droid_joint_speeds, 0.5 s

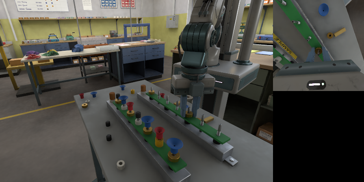R joints -35 37 -14 109 15 35 -39, 504 195 68, 0 0 -100, -78 63 0, 24. Torso joints 530. Base. Camera 887 412 326, -58 -72 -40, -77 64 -4

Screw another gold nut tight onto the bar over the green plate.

[-0.35, 0.09, -0.45, 0.01, 0.45, 0.08, 1.57, 0.83, 0.000, 0.000, 0.000, 0.000]
